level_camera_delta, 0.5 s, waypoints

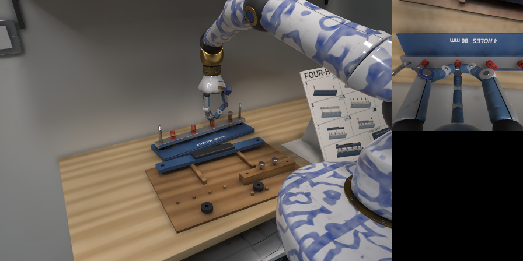R 43 400 926, 0 100 1, -100 0 -3, 12, tips 0 -14 146, 12 7 146, -13 7 146. Base. Camera 488, -2 44 90, 100 4 0

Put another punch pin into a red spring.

R500509500500500500501t500499500i501501500m499500500 B500500500
